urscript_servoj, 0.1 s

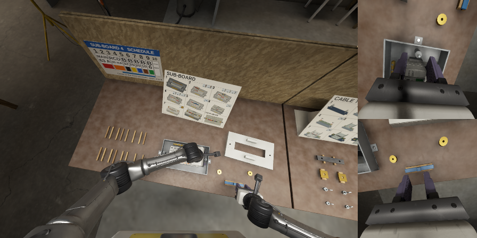R joints -31 61 -44 131 -13 -62 85, 147 -308 122, 37 -6 -93, -17 -99 0, 30. L joints 24 6 -77 85 37 -63 -30, 293 -131 75, -7 -42 -91, -99 17 0, 44. Torso joints 648. Base. Head 0 69. Camera 216 0 891, 36 0 -93, 0 -100 0
servoj([-0.5386, 1.0697, -0.7748, 2.2803, -0.2245, -1.0826, 1.4912]) # right
rq_move(173) # right
servoj([0.4176, 0.1103, -1.3356, 1.4879, 0.6418, -1.1049, -0.5201]) # left
rq_move(135) # left
set_torso([0.648])
set_base([0.000, 0.000, 0.0000])
set_head([0.0007, 1.2017])

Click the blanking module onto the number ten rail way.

servoj([-0.5382, 1.0690, -0.7751, 2.2785, -0.2249, -1.0814, 1.4912]) # right
servoj([0.4176, 0.1097, -1.3363, 1.4874, 0.6400, -1.1061, -0.5189]) # left
rq_move(103) # left
set_base([0.000, 0.000, 0.0003])
